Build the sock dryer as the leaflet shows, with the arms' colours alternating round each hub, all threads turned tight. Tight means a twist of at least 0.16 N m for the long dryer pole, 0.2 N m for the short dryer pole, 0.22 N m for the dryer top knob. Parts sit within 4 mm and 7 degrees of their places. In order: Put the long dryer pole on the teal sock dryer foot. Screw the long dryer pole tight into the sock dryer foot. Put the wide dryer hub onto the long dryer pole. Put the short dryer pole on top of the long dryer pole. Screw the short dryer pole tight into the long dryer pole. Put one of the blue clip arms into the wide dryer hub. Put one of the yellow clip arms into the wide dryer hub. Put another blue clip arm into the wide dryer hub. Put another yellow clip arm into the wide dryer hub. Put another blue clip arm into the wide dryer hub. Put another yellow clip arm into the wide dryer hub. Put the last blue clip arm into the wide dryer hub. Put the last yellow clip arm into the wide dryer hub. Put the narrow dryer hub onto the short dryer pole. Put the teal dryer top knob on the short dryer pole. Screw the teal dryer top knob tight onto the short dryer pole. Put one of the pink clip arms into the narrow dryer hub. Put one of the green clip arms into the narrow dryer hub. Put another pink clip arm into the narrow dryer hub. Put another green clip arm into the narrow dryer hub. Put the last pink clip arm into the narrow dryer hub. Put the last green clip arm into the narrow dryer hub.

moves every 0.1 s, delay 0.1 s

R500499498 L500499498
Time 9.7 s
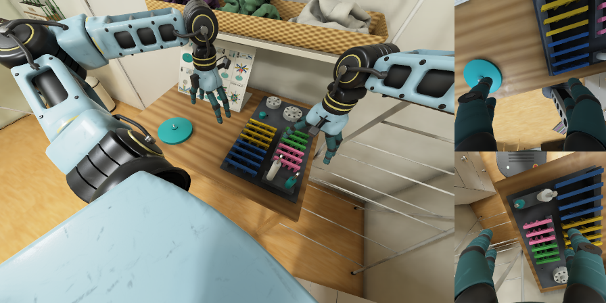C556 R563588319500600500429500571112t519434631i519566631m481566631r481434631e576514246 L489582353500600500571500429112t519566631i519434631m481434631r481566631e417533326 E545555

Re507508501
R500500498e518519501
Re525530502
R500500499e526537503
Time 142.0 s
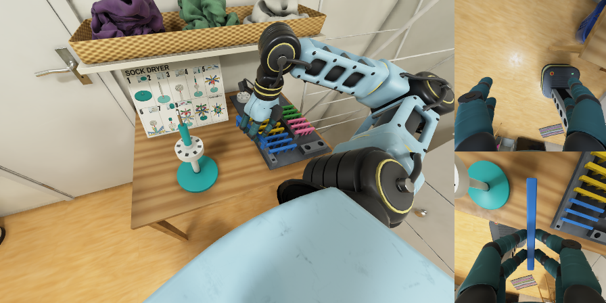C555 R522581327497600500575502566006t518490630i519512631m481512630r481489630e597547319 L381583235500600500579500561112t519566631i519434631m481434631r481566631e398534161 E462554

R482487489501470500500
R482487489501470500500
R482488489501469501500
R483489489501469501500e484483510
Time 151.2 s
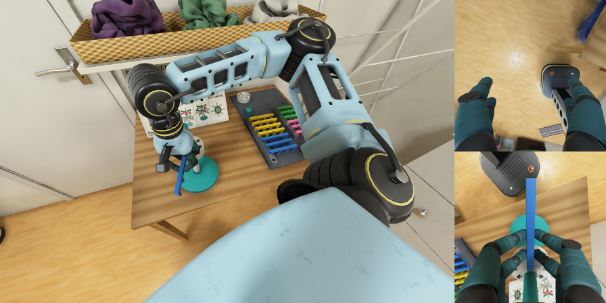C555 R472590308498600502400498502006t518490631i519512630m481511630r481489630e543533339 L381583235500600500579500561112t519566631i519434631m481434631r481566631e399534161 E462554

R501505500
R501506499
R501507499
R502506499
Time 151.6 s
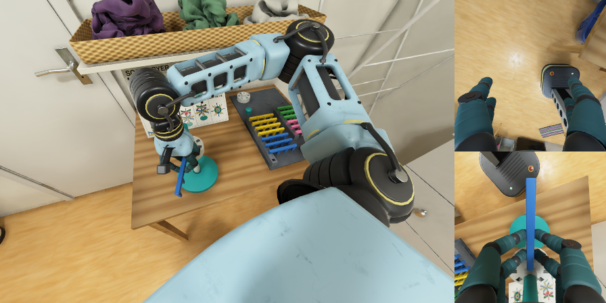C555 R472592308498600501400498502006t518490631i519512630m481511630r481489630e542533339 L381583235500600500579500561112t519566631i519434631m481434631r481566631e399534161 E462554

R502504499
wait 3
Rt500509496i500486493m500487494r500512494
R501499499t501500500i500501500m500499500r500499500
Rt500498500i500502500m500502500r500498500
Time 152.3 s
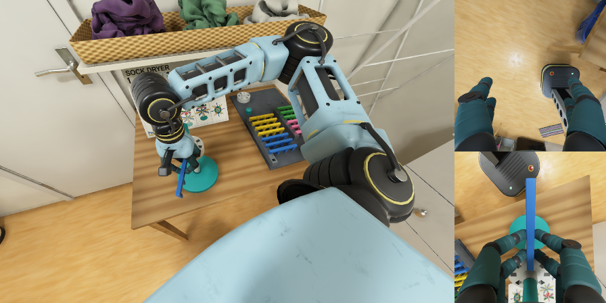C555 R472593308498600502400498502007t518489631i519512630m481512630r481489630e542534339 L381583235500600500579500561112t519566631i519434631m481434631r481566631e399534161 E462554

Rt500496500i500504500m500504500r500496500
R502499500t500490500i500508500m500509500r500491500
R502497500t500490500i500509500m500510500r500491500
R501489500t500494500i500505500m500506500r500494500
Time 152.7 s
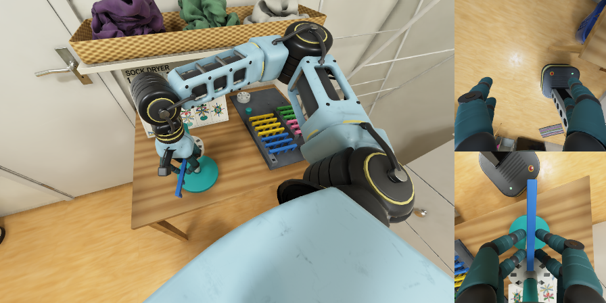C555 R472593308498600501400498502016t518484631i519517631m481516630r481484630e542534339 L381583235500600500579500561112t519566631i519434631m481434631r481566631e399534161 E462554

R502480500500502500500
R505476499500507500500r500499500
R510476499499514500500r500500501
R517477498499526500500m500500501r500500501
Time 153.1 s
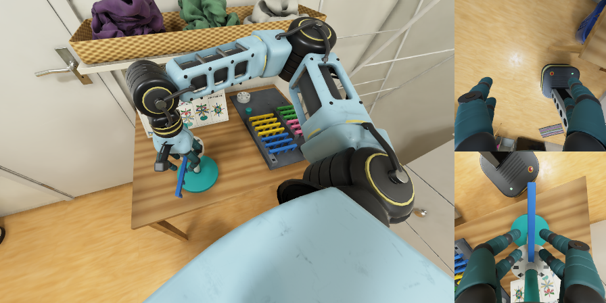C555 R472587308498600501400498505027t519478631i519522631m481522631r481478630e543532339 L381583235500600500579500561112t519566631i519434631m481434631r481566631e399534161 E462554

R524477498499536501500e524487496
R530479501499545501500
R534484505498550501500
R537492513498555501500
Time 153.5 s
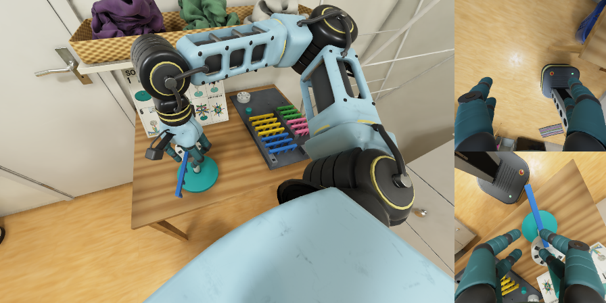C555 R480579307498600501410497543027t519478631i519522631m481522631r481478631e551528338 L381583235500600500579500561112t519566631i519434631m481434631r481566631e399534161 E462554

R540500521498557500500
R542509531498558500500e553516490
R543515537497559500500e554521486
R542520540497559500500e551524483
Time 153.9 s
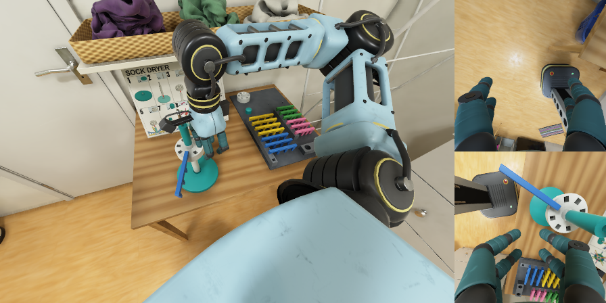C555 R493578314497600500458499591027t519478631i519522631m481522631r481478631e568531335 L381583235500600500579500561112t519566631i519434631m481434631r481566631e398534161 E462554

R541523541498559499500
R540524541498559499500
R539525540499559499500
R538526540499559499500
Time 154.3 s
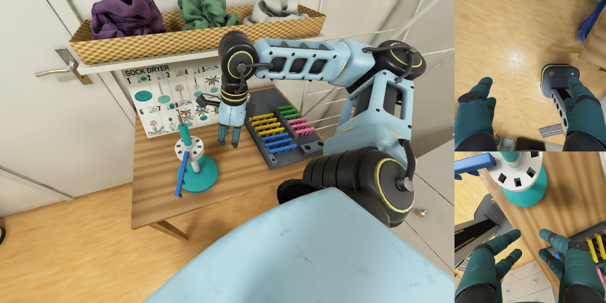C555 R509587330496600498538503593027t519478631i519522631m481522631r481478631e588543326 L381583235500600500579500561112t519566631i519434631m481434631r481566631e398534161 E462554

R538526539498559499500
R538527538498559499500
R537527537498559498500
R536527537498559498500
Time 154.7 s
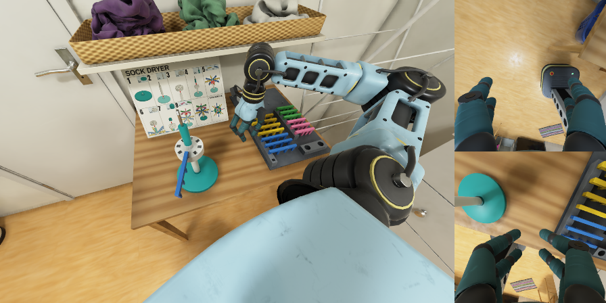C555 R520595342495600498586505552027t519478631i519522631m481522631r481478631e595548320 L381583235500600500579500561112t519566631i519434631m481434631r481566631e398534161 E462554

R536527537498560498500
R536528537499560498500
R536528537499559498500e506507491
R536528536498559499500e503506494
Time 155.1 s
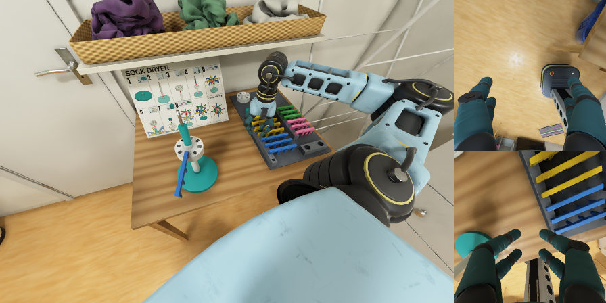C555 R534606357495600498596504472027t519478631i519522631m481522631r481478631e600551315 L381583235500600500579500561112t519566631i519434631m481434631r481566631e398534161 E462554

R535528536498558499500e501505498
R532526533499553499500
R528525528499546498500
R521522521499535498500
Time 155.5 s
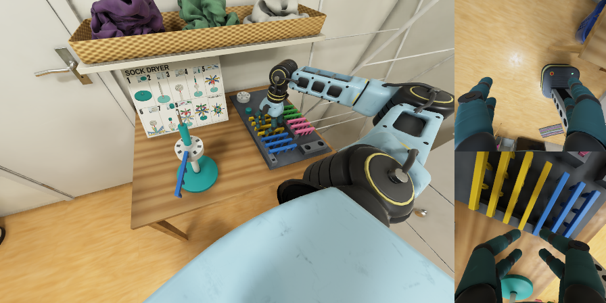C555 R546615369495600498556501417027t519478631i519522631m481522631r481478631e600552314 L381583235500600500579500561112t519566631i519434631m481434631r481566631e398534161 E462554

R515520515500524499500
R508520508500513499500
R504519503
R501513500
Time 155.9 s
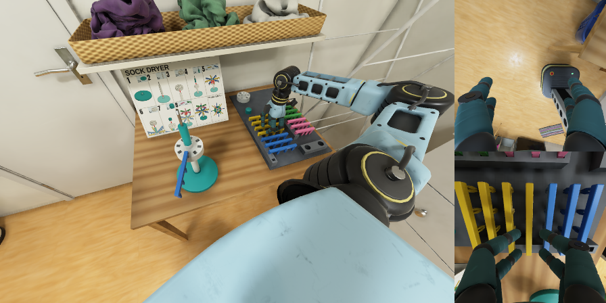C555 R551622374495600498531499405027t519478631i519522631m481522631r481478631e599552316 L381583235500600500579500561112t519566631i519434631m481434631r481566631e398534161 E462554

R500506499
R500501499501500500500
hold
hold
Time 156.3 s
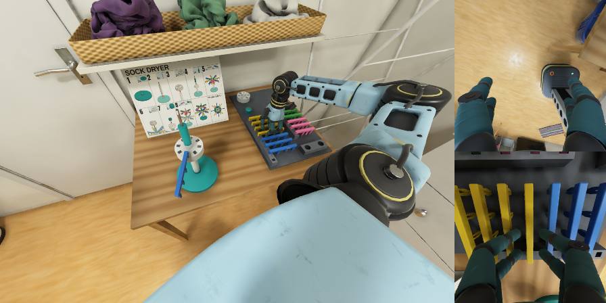C555 R551626374495600498530499405027t519478631i519522631m481522631r481478631e599552316 L381583235500600500579500561112t519566631i519434631m481434631r481566631e398534161 E462554

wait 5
R499499499
hold
hold
hold
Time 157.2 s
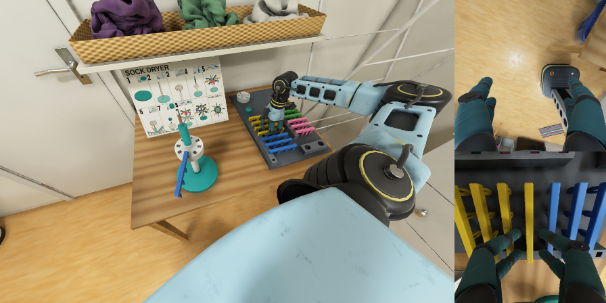C555 R551626374496600498530500405027t519478631i519522631m481522631r481478631e599552316 L381583235500600500579500561112t519566631i519434631m481434631r481566631e398534161 E462554

R499504499t500505500i500496501m500494500r500505500
R498508499
R498510499t500505500i500496500m500494500r500506500
R499510499t500505500i500494500m500494500r500506500
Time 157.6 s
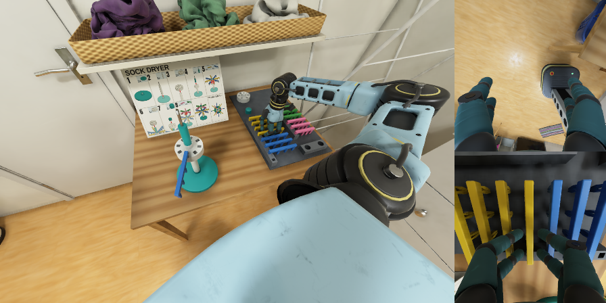C555 R550627374496600498530500405020t519482631i519519631m481517631r481482631e598552317 L381583235500600500579500561112t519566631i519434631m481434631r481566631e398534161 E462554

Rt500505500i500494500m500494500r500505500
Rt500505500i500495500m500494500r500506500
Rt500504500i500495500
R501499499t500508496i500487494m500486493r500513494
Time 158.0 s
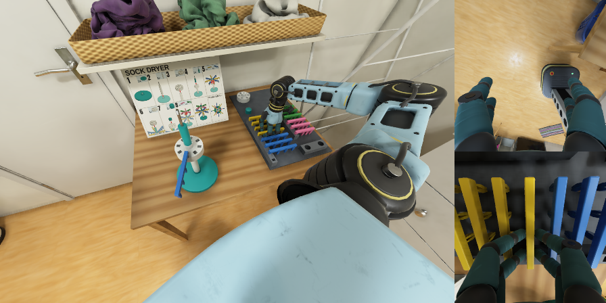C555 R550629374496600498530500405010t519487631i519513631m481513632r481487632e598552317 L381583235500600500579500561112t519566631i519434631m481434631r481566631e398534161 E462554

R501492500t500515492i500476487m500474485r500525486
R500485500t500516491i500474485m500472483r500527484
R496479499500497500500t500515493i500477487m500475486r500525486
R490478497500494500500t500516492i500475486m500473484r500526485
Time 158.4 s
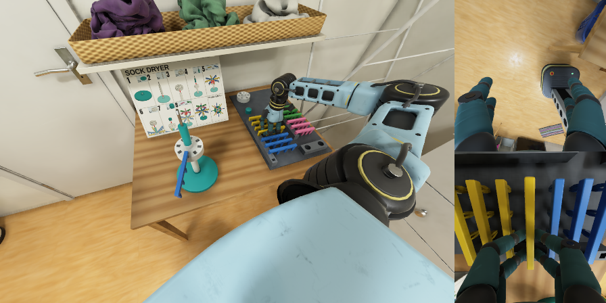C555 R550626374496600498530500405006t519489630i519511630m481511631r481489631e598552317 L381583235500600500579500561112t519566631i519434631m481434631r481566631e398534161 E462554

R481478495501488500500t500517491i500473484m500471482r500528483
R474478493501483500500
R468478492501478500500
R465478491501476500500i500473483r500529482
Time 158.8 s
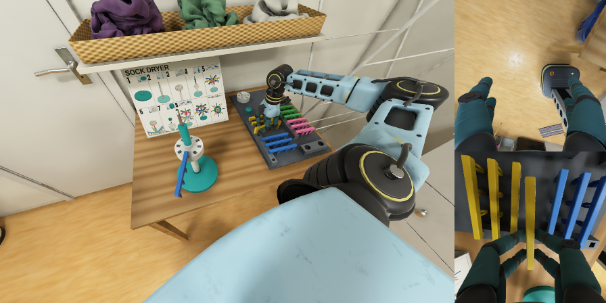C555 R542618372496600499548501412006t519489630i519511630m481511631r481489631e597551319 L381583235500600500579500561112t519566631i519434631m481434631r481566631e398534161 E462554

R464478491501475501500
R464478490501475501500i500472483m500470481
R463478490501475501500e482488515 Le500499500
R463479490501476500500t500518490r500530481
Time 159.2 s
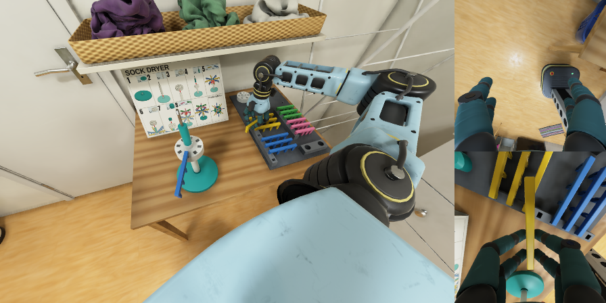C555 R530611370496600499570502428006t519489630i519511630m481511631r481489631e593549322 L381583235500600500579500561112t519566631i519434631m481434631r481566631e398534161 E462554

R463479491501476500500
R464480491501476500500t500518491m500469480
R464480491501475501500i500471482
R464480491501475501500t500519491m500468479r500531480
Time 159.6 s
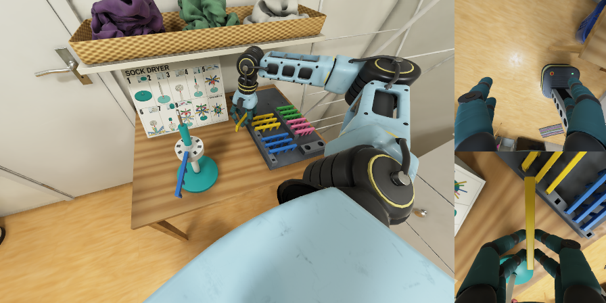C555 R517604367497600499588502452005t519489629i519511630m481511631r481489631e586545328 L381583235500600500579500561112t519566631i519434631m481434631r481566631e398534161 E462554

R463480490501475501500
R463480489501475500500
R463481488501475500500
R463481488501476501500
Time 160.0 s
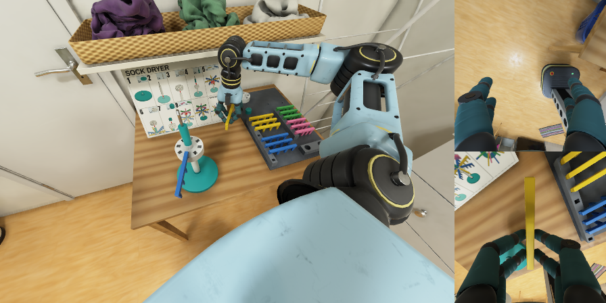C555 R503597363497600499598503482005t519489630i519511630m481511631r481489631e577541333 L381583235500600500579500561112t519566631i519434631m481434631r481566631e398534161 E462554

R463482487501476501500e469486509
R463482486501476501500t500518491m500469480r500530481
R462483484501475500500
R462484483501475500500
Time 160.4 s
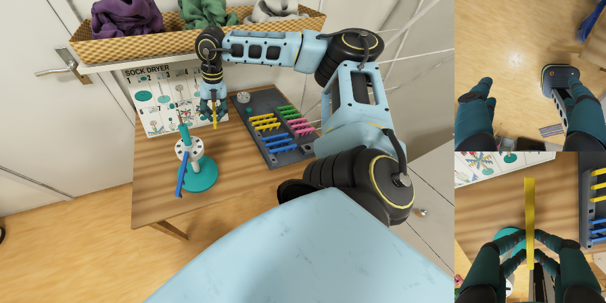C555 R488590358497600499599503516006t519489630i519511630m481511631r481489631e563535337 L381583235500600500579500561112t519566631i519434631m481434631r481566631e398534161 E462554

R461485481501475500500
R461486480501476501500
R460487477501476501500
R460489475501476501500
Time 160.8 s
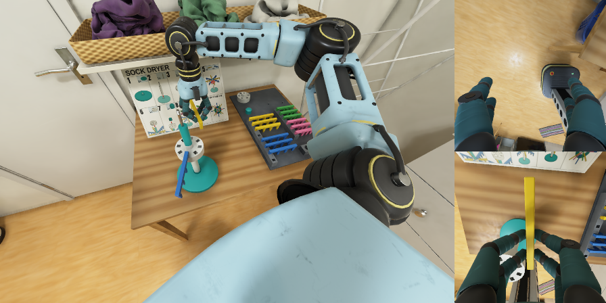C555 R474585352498600500589502545006t519489630i519511630m481511631r481489631e551532339 L381583235500600500579500561112t519566631i519434631m481434631r481566631e399534161 E462554

R459491470501475500500e459492497
R458493467501475500500e458491494
R461496465501475500500
R466498465501476500500
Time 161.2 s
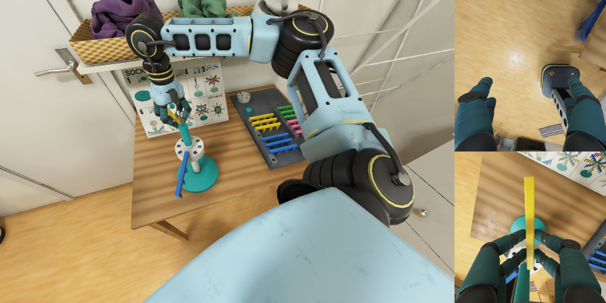C555 R459582341498600500571501570006t519489630i519511630m481511631r481489631e536529337 L381583235500600500579500561112t519566631i519434631m481434631r481566631e399534161 E462554

R474499468501476500500
R480499472500476500500
R486499476500475500500i500472483
R491499479500475500500
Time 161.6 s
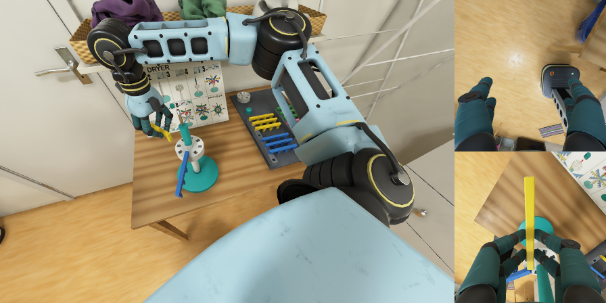C555 R450582331499600501550500587006t519489630i519511630m481511631r481489631e529529336 L381583235500600500579500561112t519566631i519434631m481434631r481566631e399534161 E462554

R496500481501475500500
R499500483500475500500
R503500485500475500500
R505500487500476500500
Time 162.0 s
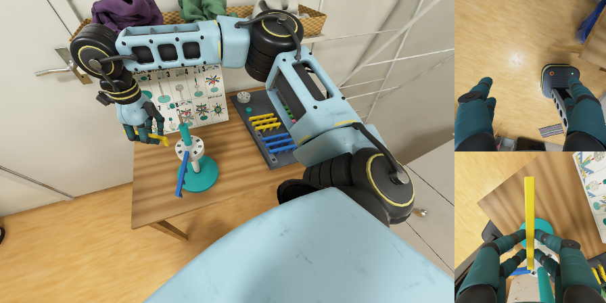C555 R448582325499600501521499598006t519489630i519511630m481511631r481489631e525529335 L381583235500600500579500561112t519566631i519434631m481434631r481566631e399534161 E462554

R508501488500476500500
R509501489500476500500
R511501490500475500500
R512500491500475499500e507499502
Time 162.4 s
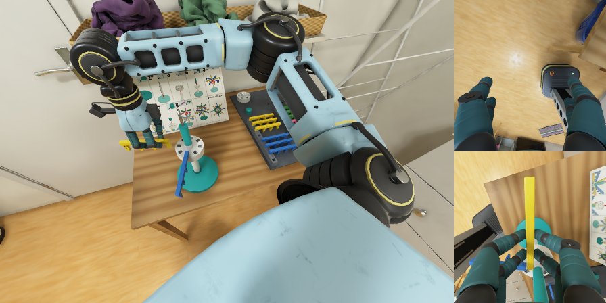C555 R450582320499600501491499600006t519489630i519511630m481511631r481489631e526530335 L381583235500600500579500561112t519566631i519434631m481434631r481566631e399534161 E462554

R513501491500475499500
R513501491500476499500
R513502491500476499500
R512502492500476499500
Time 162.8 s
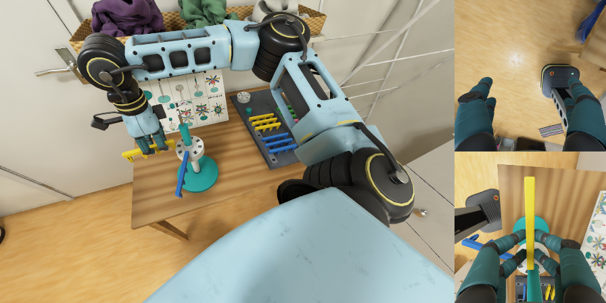C555 R455583317500600501457499590006t519489630i519511630m481511631r481489631e529531336 L381583235500600500579500561112t519566631i519434631m481434631r481566631e399534161 E462554

R511502492500477500500
R510503493500480500500
R509506495500486500500
R506508496500491499500
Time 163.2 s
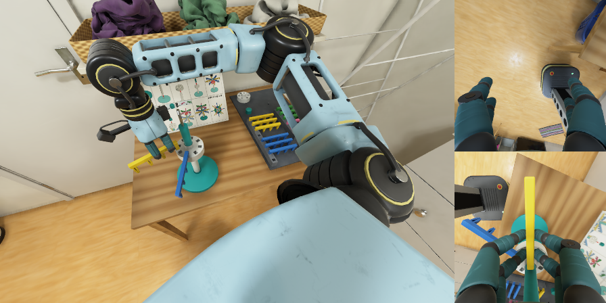C555 R458584315499600502437498578006t519489630i519511630m481511631r481489631e531532337 L381583235500600500579500561112t519566631i519434631m481434631r481566631e399534161 E462554

R504507498
hold
hold
hold
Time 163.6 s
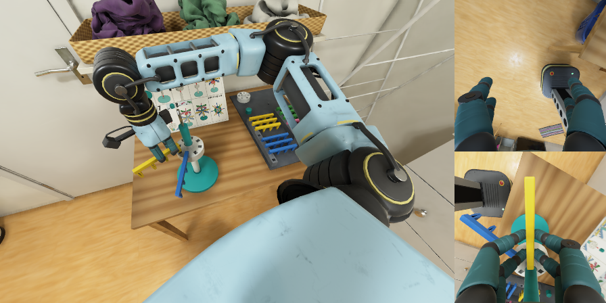C555 R459586314500600502433499574006t519489630i519511630m481511631r481489631e531533337 L381583235500600500579500561112t519566631i519434631m481434631r481566631e399534161 E462554

Rt500517492r500530480
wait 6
R502500501
Rm500468479r500531480
hold
hold
hold
R502500500501499500500
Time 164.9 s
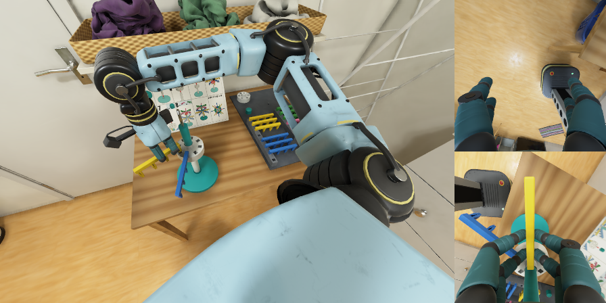C555 R459586314500600502433499574006t519489630i519511630m481511631r481489631e532533337 L381583235500600500579500561112t519566631i519434631m481434631r481566631e399534161 E462554

R502501500502499500500
R502502500
R501502500
R501503500
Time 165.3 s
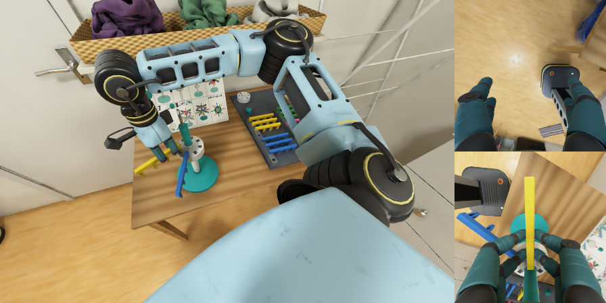C555 R459587314500600503433498574006t519489630i519511630m481511631r481489631e531533337 L381583235500600500579500561112t519566631i519434631m481434631r481566631e399534161 E462554

R501503500
hold
R502502500
R502502500
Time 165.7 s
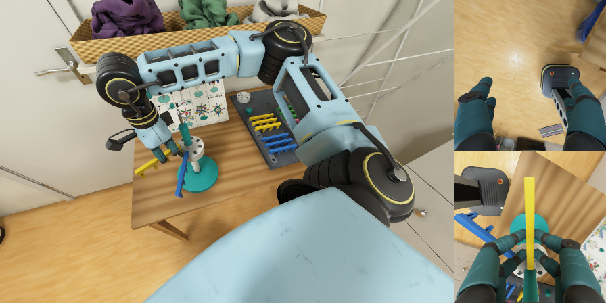C555 R459588314500600503433498574006t519489630i519511630m481511631r481489631e531533338 L381583235500600500579500561112t519566631i519434631m481434631r481566631e399534161 E462554

R502503500
R501503500
R501503500
R502504500
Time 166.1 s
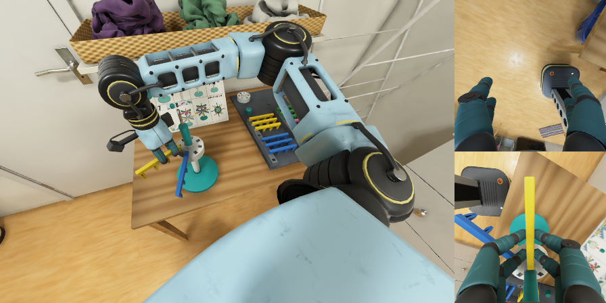C555 R459589314500600503433498574006t519489630i519511630m481511631r481489631e531534338 L381583235500600500579500561112t519566631i519434631m481434631r481566631e399534161 E462554

R502505500
R502506500
R502507500
R502507500
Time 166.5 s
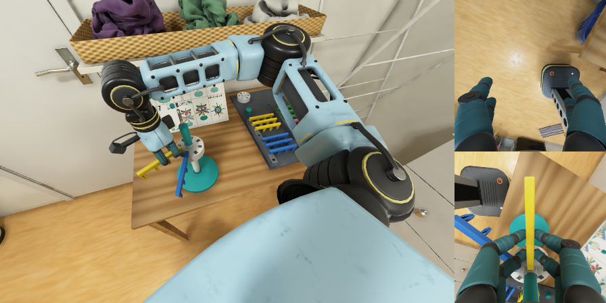C555 R459591314500600503433498574006t519489630i519511630m481511631r481489631e531535338 L381583235500600500579500561112t519566631i519434631m481434631r481566631e399534161 E462554

R502506500
hold
hold
hold
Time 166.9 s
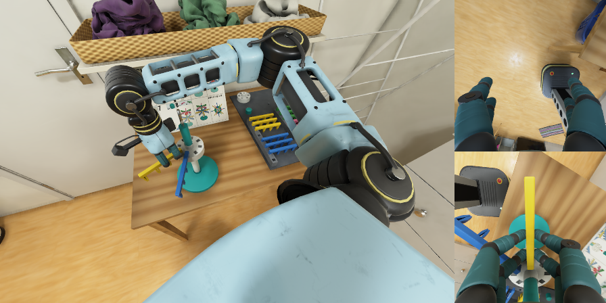C555 R459593314500600503433498574006t519489630i519511630m481511631r481489631e531535338 L381583235500600500579500561112t519566631i519434631m481434631r481566631e399534161 E462554

Rt500513494i500478488m500475485r500524486
Rt500504498i500492497m500491496r500509496
R501499500t500499500i500501500m500501500r500499500
Rt500497500i500503500m500503500r500497500
Rt500496500i500505500m500505500r500496500
R502497500t500490501i500509500m500510500r500490500
R502489500t500493501r500492500
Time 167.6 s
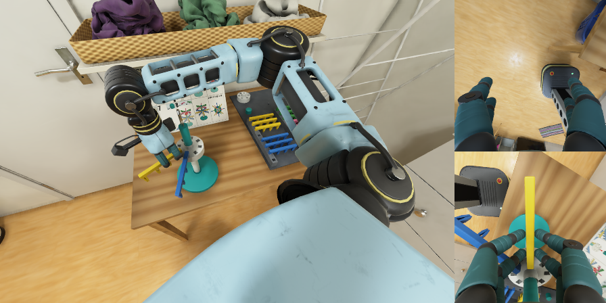C555 R459593314500600503433498574014t519485630i519515631m481515631r481485631e531535338 L381583235500600500579500561112t519566631i519434631m481434631r481566631e399534161 E462554

R501480501m500505500
R499474506500506500500r500498500
R497474513500514500500e501487497
R494474526499527501500t500499500e502487497
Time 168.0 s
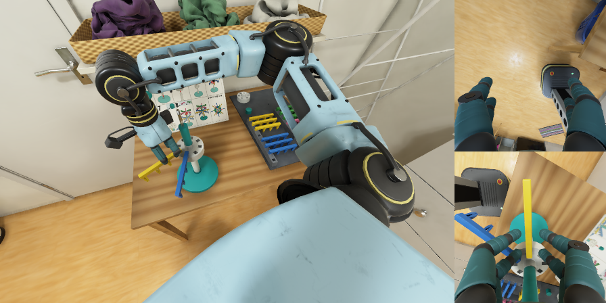C555 R459585316501600503438498578027t519479631i519522631m481522631r481478631e531532337 L381583235500600500579500561112t519566631i519434631m481434631r481566631e399534161 E462554

R493473536499537502500
R496475543499544503500
R501480545500547503500
R513487545499550502500
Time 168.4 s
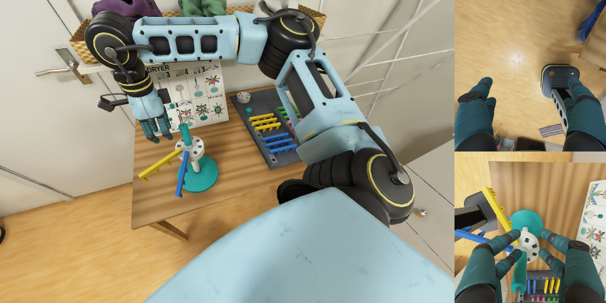C555 R457577328499600502476498597028t519478631i519522631m481522631r481478631e532529337 L381583235500600500579500561112t519566631i519434631m481434631r481566631e399534161 E462554

R524494545499551502500
R536503542499550502500
R545510538499549501500e543504504
R554517530499549501500
